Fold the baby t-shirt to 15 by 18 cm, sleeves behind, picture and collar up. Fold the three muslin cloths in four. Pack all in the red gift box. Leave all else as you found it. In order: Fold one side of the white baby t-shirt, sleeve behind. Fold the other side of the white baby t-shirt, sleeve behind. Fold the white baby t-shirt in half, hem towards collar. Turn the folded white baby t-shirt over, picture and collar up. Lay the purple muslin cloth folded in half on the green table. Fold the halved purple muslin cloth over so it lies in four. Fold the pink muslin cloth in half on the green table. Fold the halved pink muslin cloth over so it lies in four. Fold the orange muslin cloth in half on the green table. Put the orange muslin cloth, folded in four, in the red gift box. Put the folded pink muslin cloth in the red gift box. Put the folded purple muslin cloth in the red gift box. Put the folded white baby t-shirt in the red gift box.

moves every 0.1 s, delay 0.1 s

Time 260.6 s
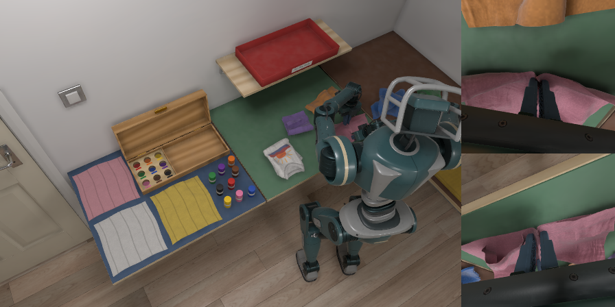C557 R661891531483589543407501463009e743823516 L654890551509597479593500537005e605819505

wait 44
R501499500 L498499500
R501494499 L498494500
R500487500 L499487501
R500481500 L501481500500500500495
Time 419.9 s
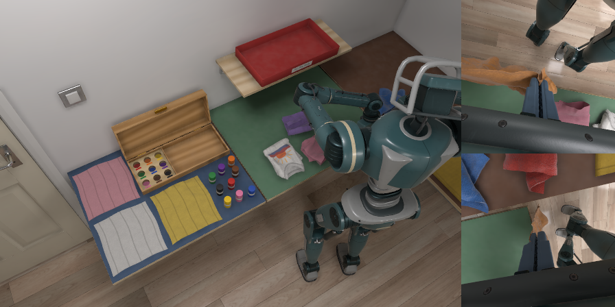C557 R703854527501600500551500414002e771787497 L659854499514596476414500449002e578787506

R485510524 L485511524
R485508526 L484508525
R485506525 L485506524e492497498
R486504524 L485504523
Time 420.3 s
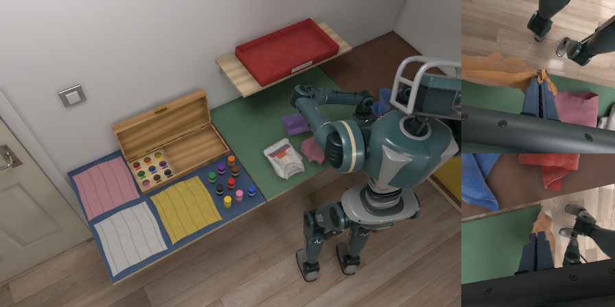C557 R697859537501600499551499414002e764791504 L654858508514596476414500449002e575789505

R486503524 L486503524501500501500
R486503524 L486503524502500501500
R486502524 L485503523
R485502524 L485502523502500501500
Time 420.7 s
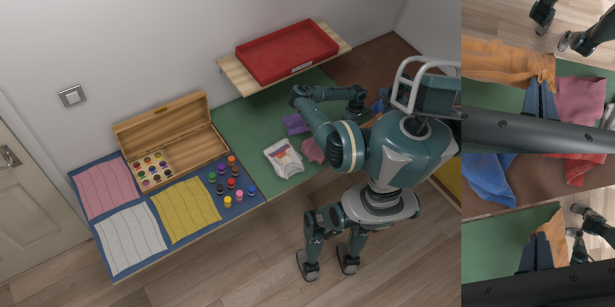C557 R691861547500600499551499414002e757794510 L648860518513596477414500449002e573788505

R485502524 L485501524
R486501523 L486501524502500501500
R486501524 L486501523502500502500
R486501524e478498512 L485501523503500502500e501495502
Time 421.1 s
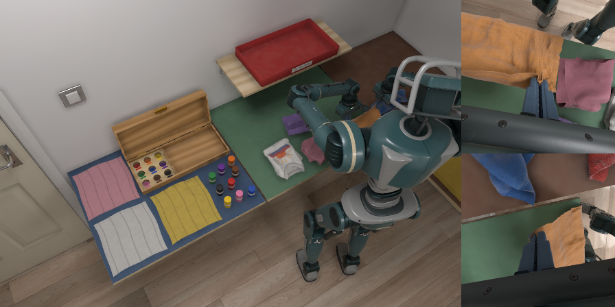C557 R686862556500600499551499414002e748795516 L642861527513597479414500449002e572788504

R486501524 L485501523503500502500e501494502
R486500524 L485501523503500502500
R486500524 L486501523503500502500
R486500523 L486500523504500502500
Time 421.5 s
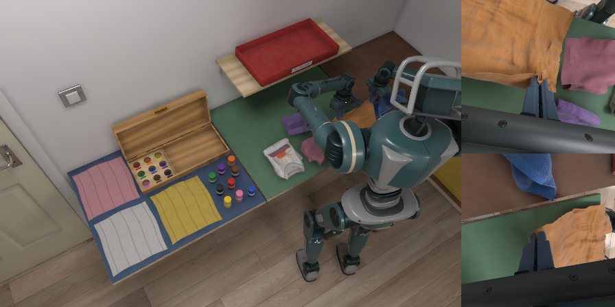C557 R679862567500600499551499414002e738795521 L635861539510598483414500449002e572786505

R489500519 L488500518503500502500
R493500513 L492500513502500502500
R497500506 L496500506
R499500502
